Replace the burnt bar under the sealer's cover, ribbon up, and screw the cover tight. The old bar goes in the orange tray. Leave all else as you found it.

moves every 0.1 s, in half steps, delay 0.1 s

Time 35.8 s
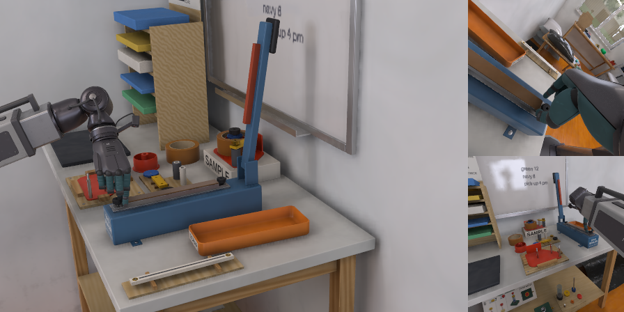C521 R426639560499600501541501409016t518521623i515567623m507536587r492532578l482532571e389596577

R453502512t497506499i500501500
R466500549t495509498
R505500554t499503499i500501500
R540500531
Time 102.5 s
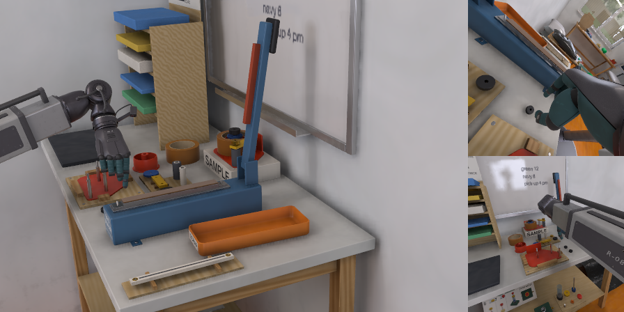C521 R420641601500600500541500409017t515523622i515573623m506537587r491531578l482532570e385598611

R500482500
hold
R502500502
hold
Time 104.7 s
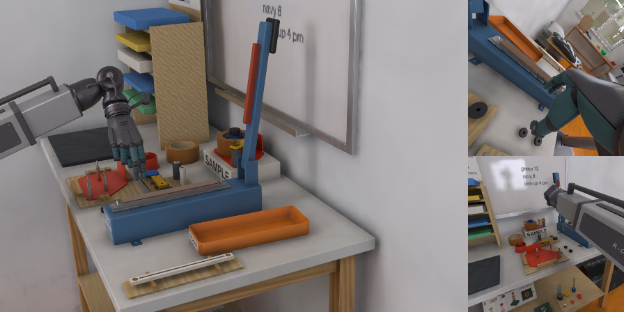C521 R434634590499600500541500409065t515507622i524588623m506585623r491531578l482532570e401591602

R572500449t500507500i500490500m500495500
R563500456t500506500i500491500m500495500
R554500463t500506500i500496500
R541500473t500497500
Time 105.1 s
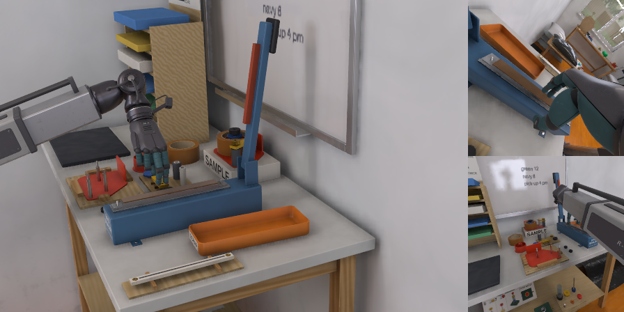C521 R450634579499600500541501409044t515517622i524577623m506576623r491531578l482532570e413591594

R530500480t500502499i500496500m500496499r500499497l501500499
R517500490t500499500i500498500m501500500r500500499l500500501
R506500497t500503500i500499500m500501500l500500501
Rt500501500i499500500m500501500
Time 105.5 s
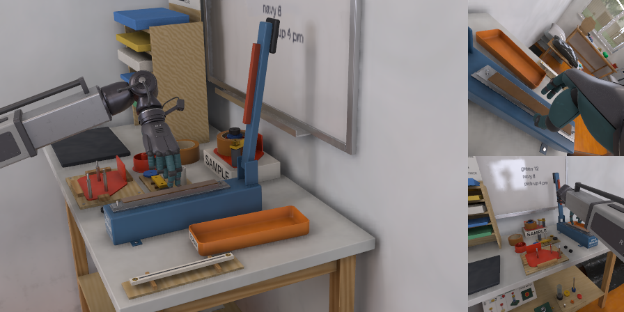C521 R454634576500600500541500409042t515517622i524574623m507574623r491531578l482532570e417591592

Rt500506499i500497500m500497500r500500498l501500499
R500504502t500502500i500501500m500501500r500499500l500500501
R498518502i500501500m500501500r500499500
R498532500i500502500r500500501
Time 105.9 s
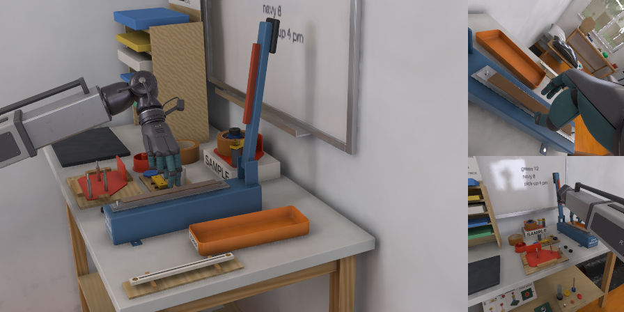C521 R454635576500600500541500409039t515520622i524574623m506574623r491531578l482532570e417592592

R498536500500502500500
R500532502
R500518502r500500499
hold
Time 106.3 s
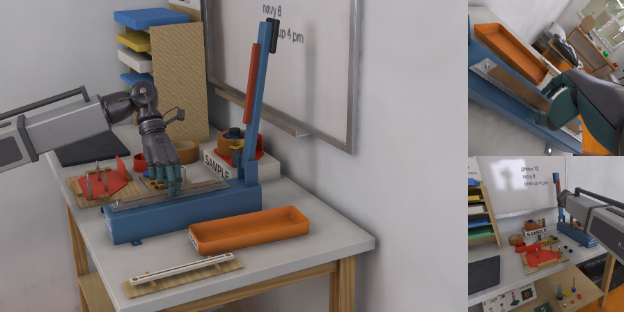C521 R454642576500600500540500409041t515520622i524575623m506575623r491531579l481532571e416597592

hold
hold
Rt500504500i500496500m500497500
Rt500506500i500495500m500496500
Ri500494500m500496500
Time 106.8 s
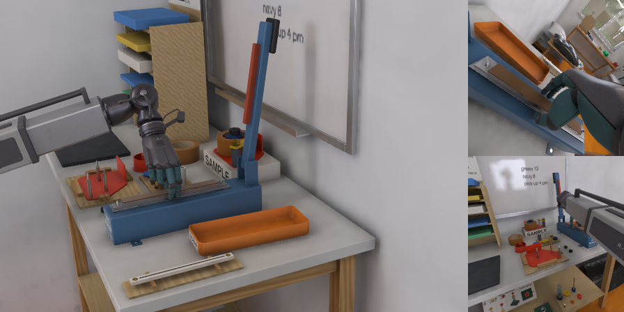C521 R453642576500600500540500409035t515523622i524572623m506573623r491531578l481532571e416597592

Rt500505500i500494500m500496500
Rt500504500i500494500m500496500
Rt500504500i500494500m500496500
Rt500505500i500499500m500496500
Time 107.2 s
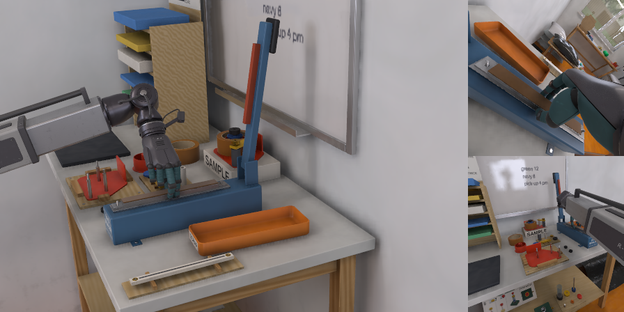C521 R454642576500600500540500409024t515528622i524566623m506567623r491531578l481532571e416597592

Rt499500500m500496501
Rt500502499i500497499m499500500
Rt501511496i499491498m500496498r500500498l501500498
Rt502520493i498487497m500492496r500499496l502499496
Rt502525490i498485496m500488495r500499496
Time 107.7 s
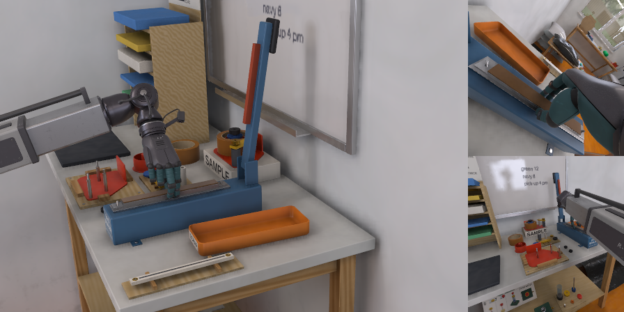C521 R454642576500600500540500409022t515529622i524565623m506566623r491531578l482532570e416597592

Rr500499496l502499496
Ri498485496r500499496l502500496
Rr500499496l502500496
Rt503523491r500499496l501499496
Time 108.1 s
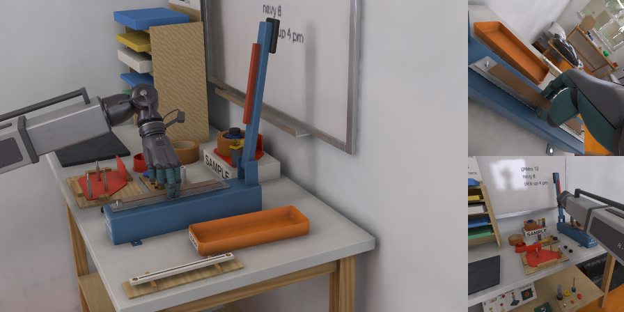C521 R454642576500600500540500408021t515530622i524565623m507566622r492530573l483531564e416597592

Rr500499496l500499496
R500498502502498498500
R500492502503500492500r500499496l500500498
R500488500504500487500
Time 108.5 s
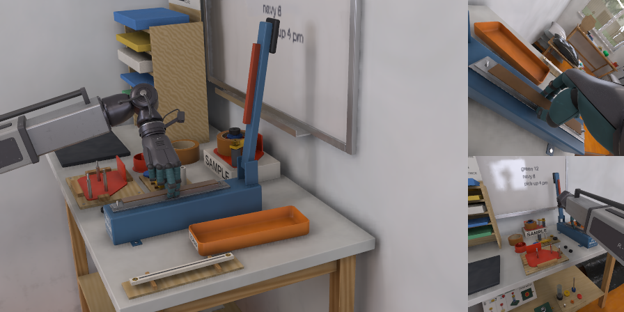C521 R454641576501600501541500409021t515530622i524565623m507566622r492529569l483530560e415597592

R498486500506500485500r500500496l501501498
R496486500506500487500
R494488499
R496488499r500500497l500501500
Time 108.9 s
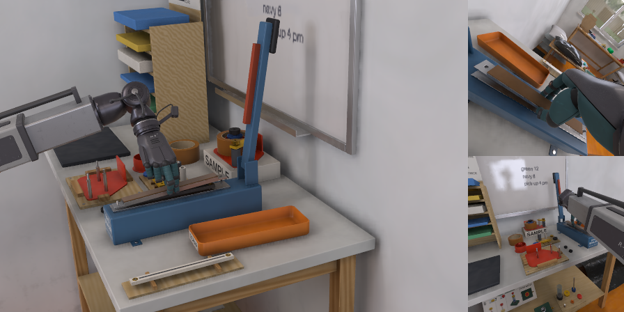C521 R453638576511599505541500409021t515530622i524565623m507565622r492529566l484531557e410595590

R498482500
R500476500
R500472500
R500476500
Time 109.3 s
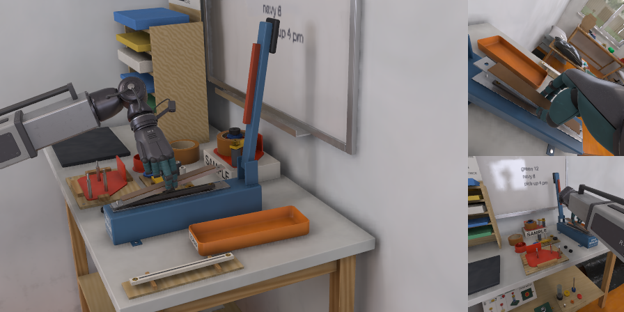C521 R453635575511599505541500409021t516530622i524565623m507565622r492529565l483531557e410591590

hold
R502498502
hold
hold
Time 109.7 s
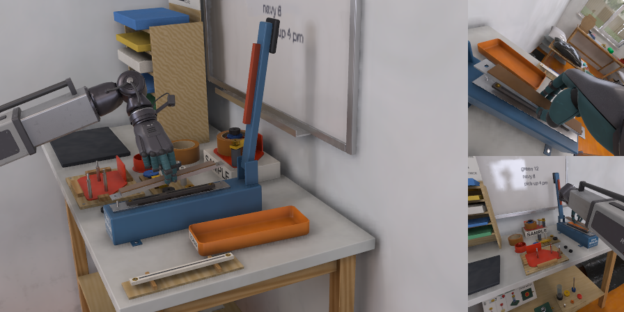C521 R453632575511599505541500409021t515530622i524565623m507565622r492529565l483531557e411590590

hold
R486500520498500502500
R473498540499500504500
R459498557497500506500
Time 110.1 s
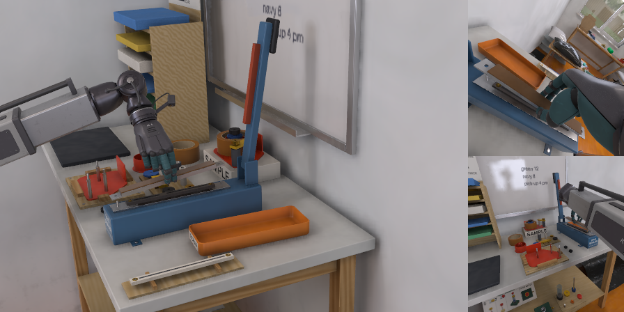C521 R450632579509599504541500409021t515530622i524565623m507565622r492529565l483531557e409590593

R450500567495500509500
R447510573495500511500
R450526569495500511500
R466554551497500508500
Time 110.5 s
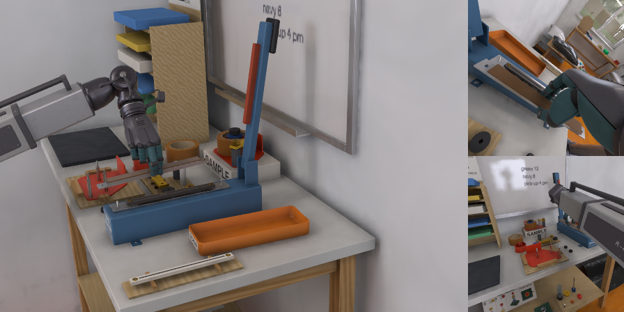C521 R439635593503600501541499409021t515530622i524565623m507565622r492529565l483531557e402592606

R481578527
R493584511
R498578502
R502566500
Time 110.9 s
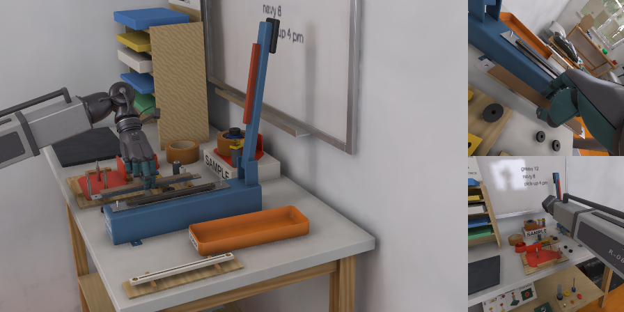C521 R436651597501600500541499409021t515530622i524565623m507565622r492529565l483531557e400606609

R502552500
R500538500
R500528500
hold
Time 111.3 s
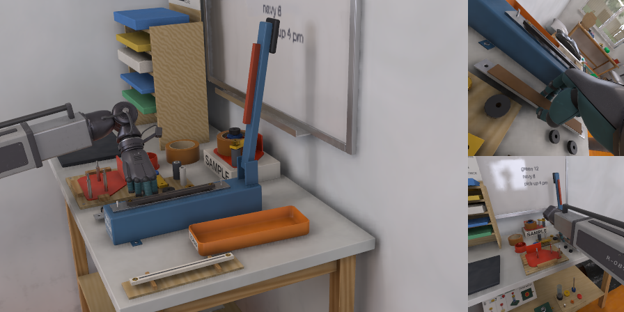C521 R436660597501600500541500409021t515530622i524565623m507565622r492529565l483531557e399614609

R502504502
hold
hold
Rt502518494i498489498m499492497
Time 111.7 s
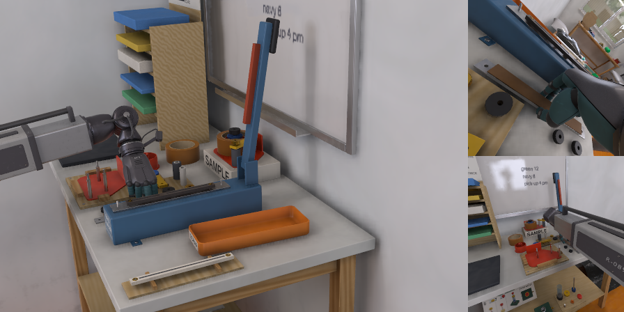C521 R436661597501600500541500409021t515530622i524565623m507565622r492529565l483531557e400614609

Rt501506498i500496499m500497499r500500499
Rt500499500i500500499m500501500r500500501l501500500
Ri500501500r499500500l500500499
Rm500501500r500500499l499500500
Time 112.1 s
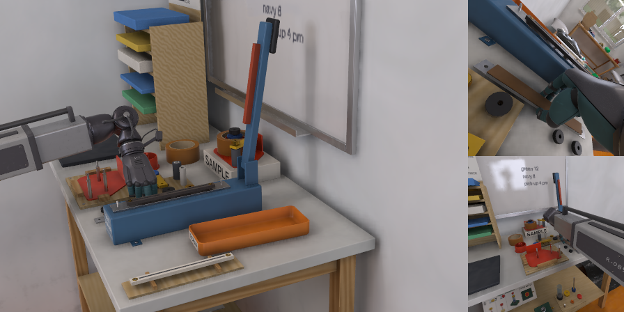C521 R436661597501600500541500409024t515527622i524565623m507566622r492529565l483531556e400614609

Rt500500499i500501500m500501500r500500499l500500501
R500500500t500498500i500503500m500503500l500500501
Rt500494500i500507499m500506500r500500503l501500504
Rr500499505l500500504
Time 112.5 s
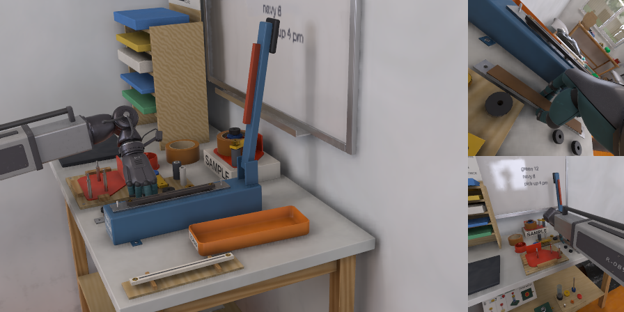C521 R436661597501600500541500409028t515526622i524568623m507569623r492529565l483531557e399614609

Ri500504500m500503500r499502509l500500509
Rt500499500i500501500l500499507
R500492502r500501504l500501507
R500480502r500501503l500501506
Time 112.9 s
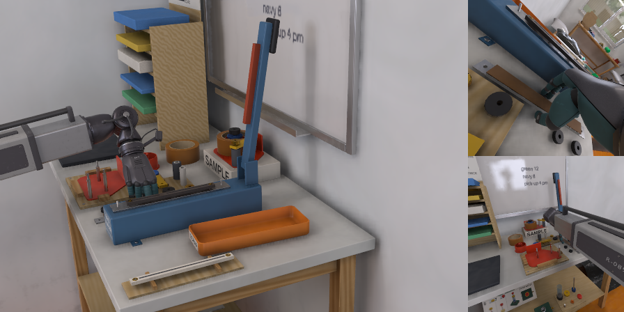C521 R436660597501600500541500409037t515522622i524573623m507573623r491530575l483531566e399614609

R502462500r500501503
R502448500
R502438500l500501502
R500434502
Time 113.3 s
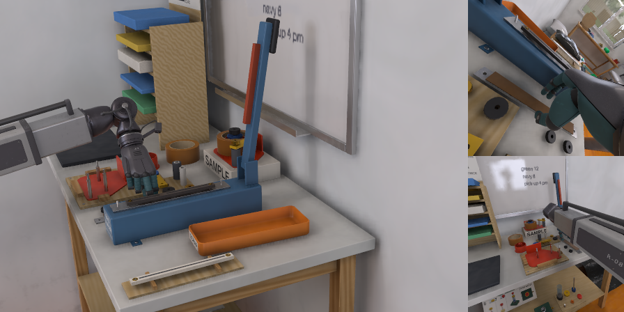C521 R436652597501600500541500409036t515522622i524573623m507573623r492531578l482532570e400605609

R500438502
R500448500
R502470500
hold
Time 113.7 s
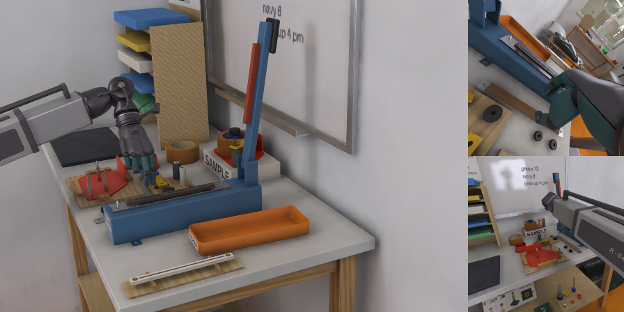C521 R436639597501600500541500409036t515522622i524573623m507573623r491531578l482532570e400596609

R502500502
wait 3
Rt500499500i500502500
Rt499493501i498509500m499492497
Rt500482502i496520499m498477486
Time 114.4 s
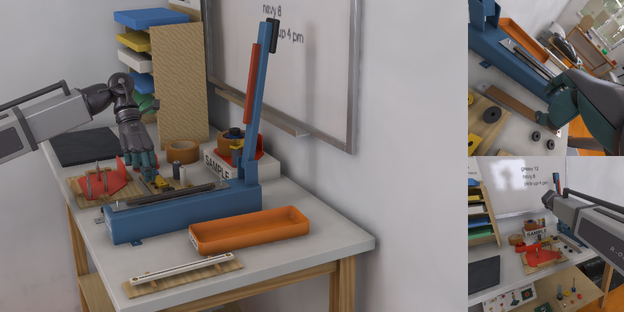C521 R436639597501600500541500409037t515521622i524574623m507573622r492531578l482532570e400596609

Rt500473501i495525497m499471476
Rt500475499i494521496m501474471
Ri495512496m501486482
hold
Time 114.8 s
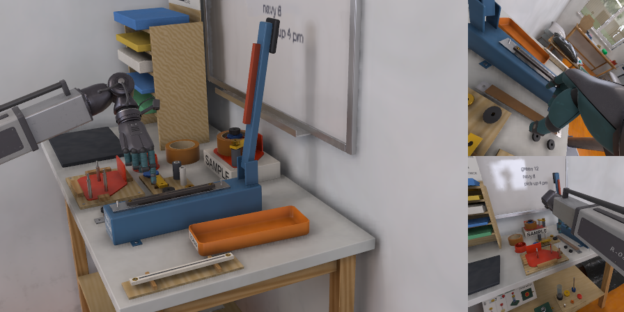C521 R436639597501600500541500409062t515494623i518601620m506541596r492531578l482532570e400596609

Rm500497494
hold
R505496495t501504500i500497501
R512486486t501507500i500494502
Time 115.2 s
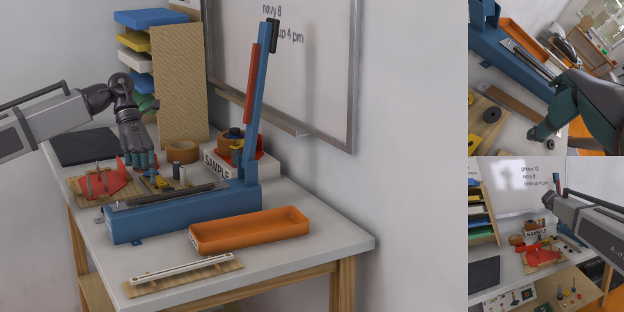C521 R436639597501600500541500409064t515491622i515603619m506536587r492531578l482532570e400595609

R525484471498500500500t501510500i500491503
R541492453t500511500i500490503
R549498442498500500500t500510497i500490499
R549500442498500500500t499511490i499490492
